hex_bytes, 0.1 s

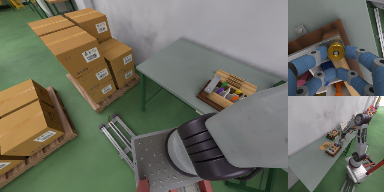R 546 423 177, -5 99 11, -92 0 -40, 21, tips 18 -18 147, 18 19 147, -18 6 142, -18 -6 142. Base. Camera 519, 0 83 56, 100 0 0

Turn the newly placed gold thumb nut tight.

8027FB800803800816F467F87EF805800800800800800800800800800800800800
